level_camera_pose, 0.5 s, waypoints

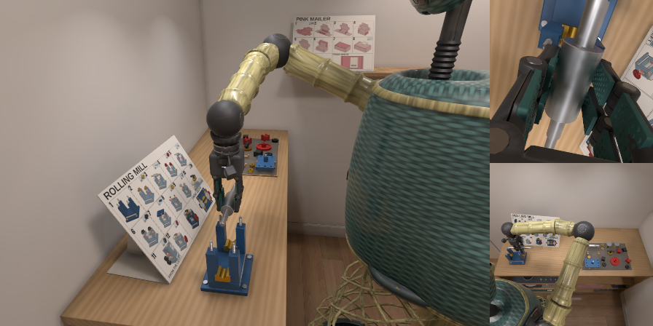R -47 426 640, 0 100 1, -99 0 14, 33. Base. Camera 624, -1 44 90, 100 1 0
R488606410500600501401500514033 B500500500

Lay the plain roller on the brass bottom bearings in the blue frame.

R487615394500600500401500514023
